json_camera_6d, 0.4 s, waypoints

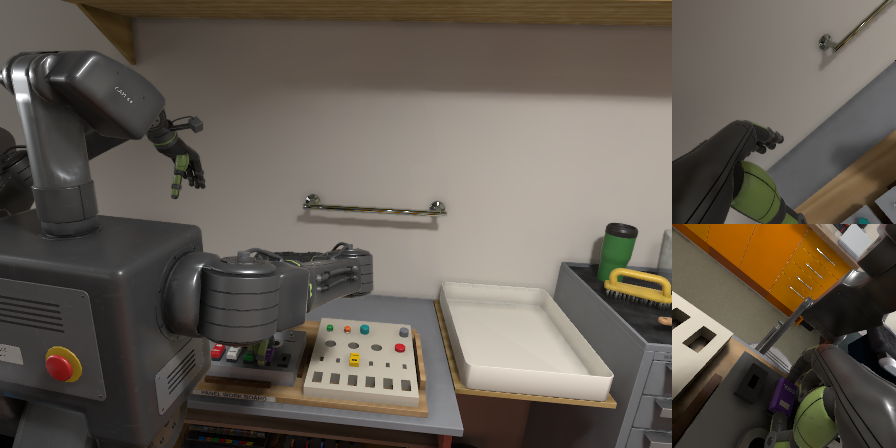R -166 319 988, -1 95 30, -11 30 -95, 22, tips 17 22 106, 17 71 108, 6 45 62, -10 42 56, -22 42 51. L -374 -89 1052, -3 95 31, -22 30 -93, 96, tips 15 12 123, 21 -106 124, 4 -106 125, -13 -107 122, -28 -104 102. Base. Camera 681, 3 -95 -31
{"right": {"position": [-0.166, 0.319, 0.988], "rotation": [0.994, 0.040, -0.098, -0.105, 0.299, -0.949], "gripper": 0.022, "thumb": [0.017, 0.022, 0.106], "index": [0.017, 0.071, 0.108], "middle": [0.006, 0.045, 0.062], "ring": [-0.010, 0.042, 0.056], "little": [-0.022, 0.042, 0.051]}, "left": {"position": [-0.374, -0.089, 1.052], "rotation": [0.975, 0.094, -0.200, -0.219, 0.296, -0.930], "gripper": 0.096, "thumb": [0.015, 0.012, 0.123], "index": [0.021, -0.106, 0.124], "middle": [0.004, -0.106, 0.125], "ring": [-0.013, -0.107, 0.122], "little": [-0.028, -0.104, 0.102]}, "base": [0.000, 0.000, 0.000]}

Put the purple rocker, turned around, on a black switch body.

{"right": {"position": [-0.166, 0.320, 0.989], "rotation": [0.994, 0.040, -0.098, -0.106, 0.298, -0.949], "gripper": 0.028, "thumb": [0.016, 0.018, 0.106], "index": [0.016, 0.075, 0.108], "middle": [0.006, 0.045, 0.064], "ring": [-0.011, 0.042, 0.057], "little": [-0.022, 0.042, 0.050]}, "left": {"position": [-0.373, -0.089, 1.052], "rotation": [0.975, 0.095, -0.200, -0.219, 0.296, -0.930], "gripper": 0.096, "thumb": [0.015, 0.012, 0.123], "index": [0.021, -0.106, 0.124], "middle": [0.004, -0.106, 0.125], "ring": [-0.013, -0.107, 0.122], "little": [-0.028, -0.104, 0.102]}, "base": [0.000, 0.000, 0.000]}
